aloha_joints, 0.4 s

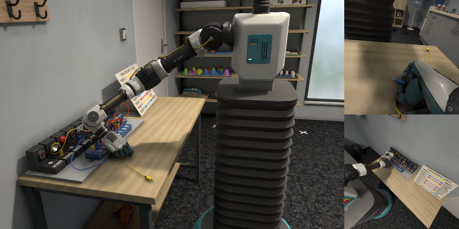R joints -3 59 50 101 -96 -96, 158 -550 716, -37 19 -91, 46 89 0, 11, tips 18 28 106, 17 66 107, 7 43 74, -9 41 66, -21 39 60. Torso joints 337. Base. Camera 1187 -62 1307, -91 -24 -34, -24 97 -3
[-0.054, 1.025, 0.880, 1.763, -1.668, -1.684, 0.12, 0.018, 0.028, 0.106, 0.017, 0.066, 0.107, 0.007, 0.043, 0.074, -0.009, 0.041, 0.066, -0.021, 0.039, 0.060, 0.337, 0.000, 0.000, 0.000]

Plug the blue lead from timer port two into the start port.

[-0.048, 1.019, 0.873, 1.755, -1.668, -1.689, 0.06, 0.018, 0.032, 0.107, 0.018, 0.062, 0.108, 0.007, 0.044, 0.073, -0.010, 0.041, 0.066, -0.021, 0.039, 0.060, 0.337, 0.000, 0.000, 0.000]
